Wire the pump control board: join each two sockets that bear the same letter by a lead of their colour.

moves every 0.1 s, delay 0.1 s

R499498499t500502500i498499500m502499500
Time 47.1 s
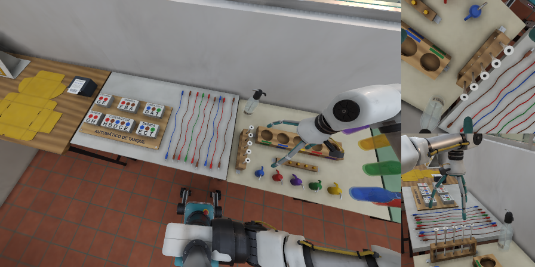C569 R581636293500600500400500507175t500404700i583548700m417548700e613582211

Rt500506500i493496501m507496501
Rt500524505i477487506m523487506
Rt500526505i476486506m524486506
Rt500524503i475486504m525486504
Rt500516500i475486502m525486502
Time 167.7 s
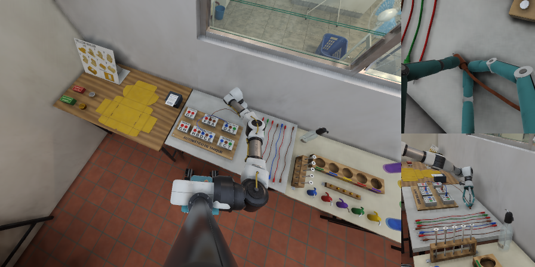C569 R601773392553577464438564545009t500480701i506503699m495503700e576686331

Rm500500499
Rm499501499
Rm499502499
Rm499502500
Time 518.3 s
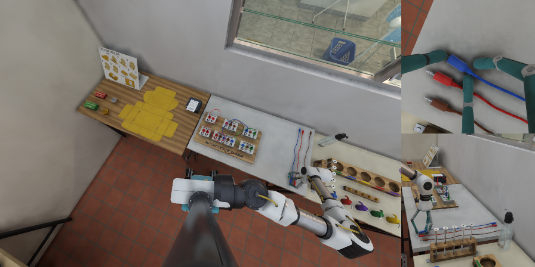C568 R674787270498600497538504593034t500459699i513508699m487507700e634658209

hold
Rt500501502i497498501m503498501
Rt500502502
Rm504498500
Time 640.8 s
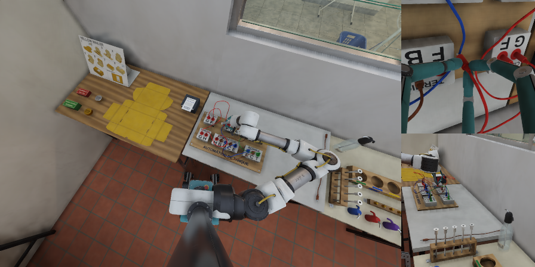C568 R540728361471590534445456571007t500484701i507503700m495504700e633658281

hold
hold
hold
R499497505
R499497510
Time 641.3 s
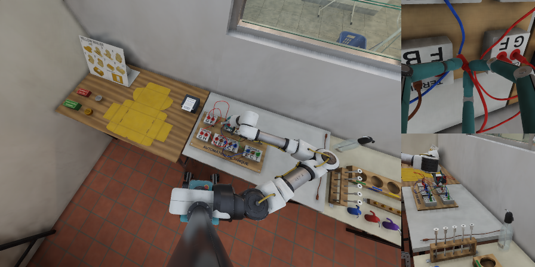C568 R540728361471590534445456571007t500484701i507503700m495504700e633659281

R500497514
R501498515
R503498515
R504498514
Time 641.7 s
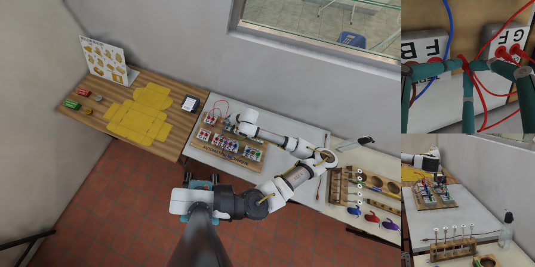C568 R540728365471590534446456571007t500484701i507503700m495503700e632659283

R505498510
R505497505
R505497500
R506497496
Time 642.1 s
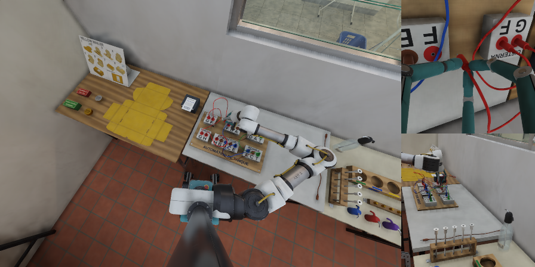C568 R542728369471590534445456571007t500484701i507503700m495503700e631659284

R506498494
R507499493
R507499493
R508498493
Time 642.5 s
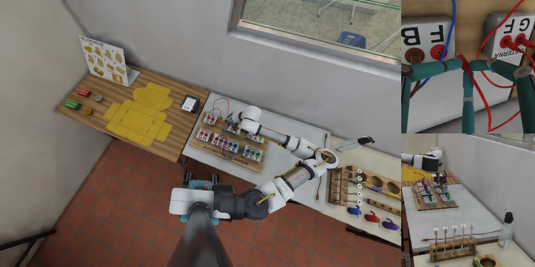C568 R544728368471589534445455571007t500484701i507503700m495503700e632659282

R508498493
R507498493
R506498493
R506498494
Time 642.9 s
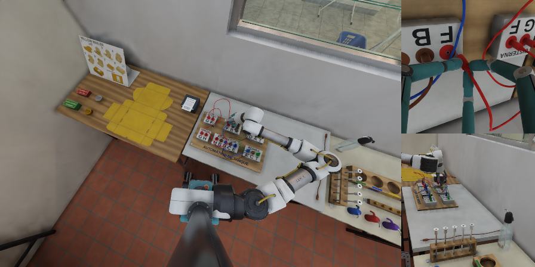C568 R547728366471589534446455571007t500484701i507503700m495503700e634658278

R506498494
R505498495
hold
hold
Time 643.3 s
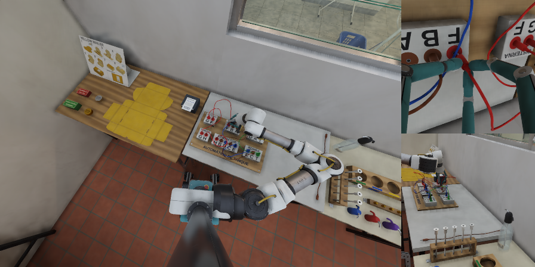C568 R549728365471589534445455571007t500484701i507503700m495503700e635658276

hold
hold
R501499497
R503500495
R505500492
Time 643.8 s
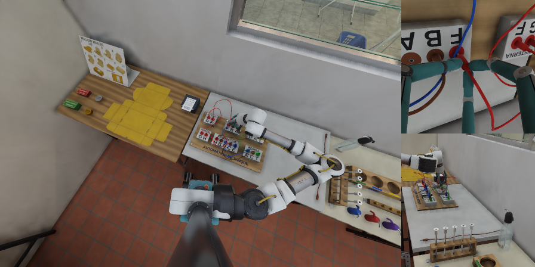C568 R550728364471590534445455571007t500484701i507503700m495503700e635658275

R505499490
R505499488
R505499486
R504499485
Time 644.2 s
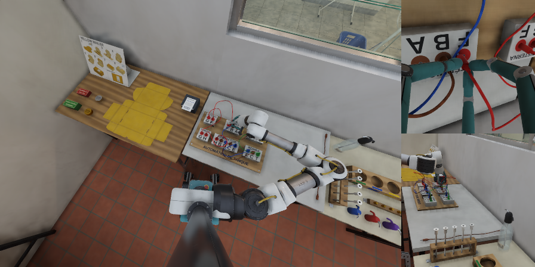C568 R552728361471589534446455571007t500484701i507503700m495503700e637658272

R503498484
R502498484
R501498484
R501498484
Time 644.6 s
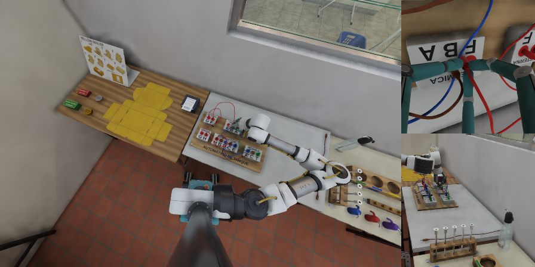C568 R553728356471589534445455571005t500487700i507502700m495502700e638658267

R500498486t500502499i497502499m500502499
R500498490t500503498i496504498m499504499
R499499494t500504498i496504498m499505499
hold
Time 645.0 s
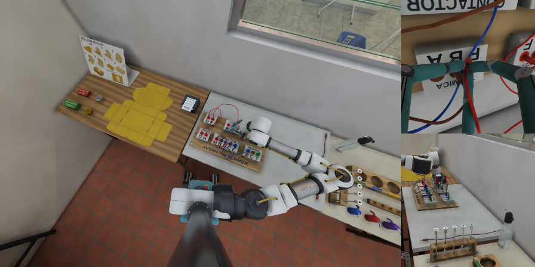C568 R554728353471589534446455571005t500489699i505505699m493505699e639658264

Ri498498500m502499500
Rt500500501i500494501m502496501
R499498499
hold
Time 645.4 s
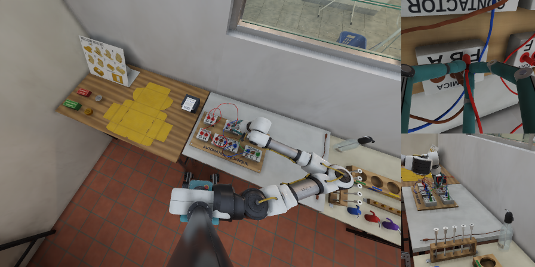C568 R554728352471589534445455571004t500489700i505504700m493505700e639658263

hold
hold
R498496499500500499500
R497493500499500497500
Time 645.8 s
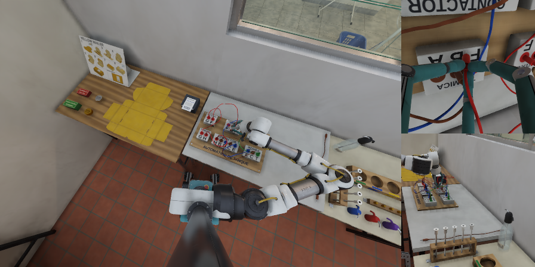C568 R554728352471590534445455571004t500489700i505503700m493504701e639658263

R495492503498500493500e495496518
R493492507496500488500e491494532
R491493511495500484500e484493546
R490494515494500482500
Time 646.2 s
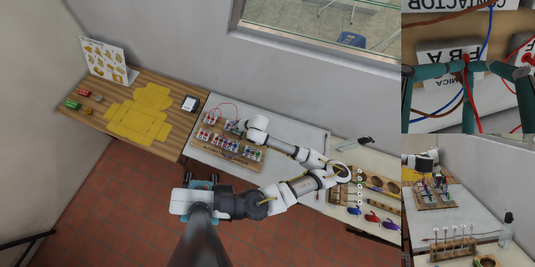C568 R553726353479592531442462572004t500488700i505503700m493504701e638657269

R490496516494500482500
R491497517495500482500
R492498516496500485500
R493499514497500488500
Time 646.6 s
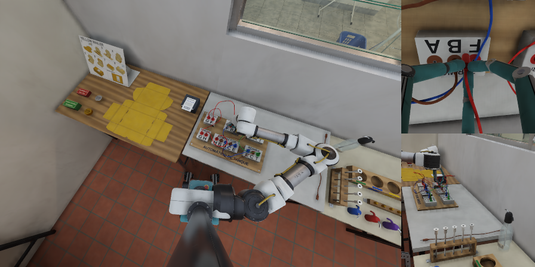C568 R552726358498597525436479574004t500488700i505503700m494504701e630654286

R496499509
R498499504499500496500
hold
hold
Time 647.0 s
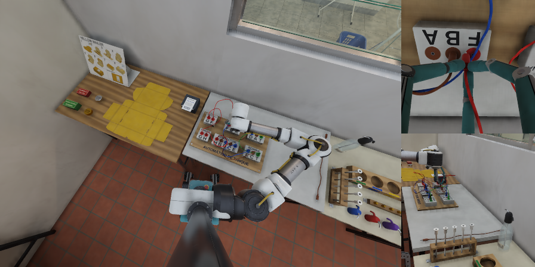C568 R552726361506597523434486574004t500488700i505503700m494504701e625653295

hold
R496499500
R493500500
R490500501
R489500501
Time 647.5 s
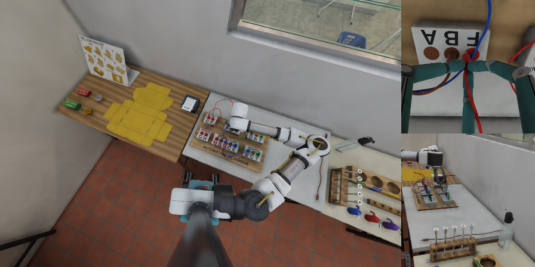C568 R550727361506597523434487574004t500488700i505503700m494504701e624653296

R489499501
R489499501
R489498501
R489498502
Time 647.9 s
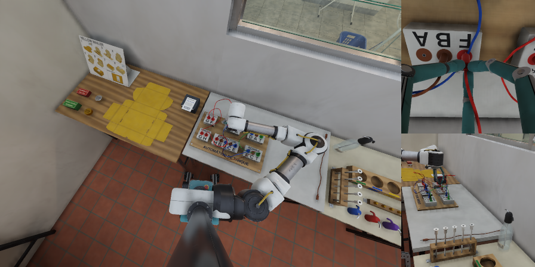C568 R547727362506597523434487574004t500488700i505503700m494504701e622654298

R489498502
R489498501
R490498501
R491498501
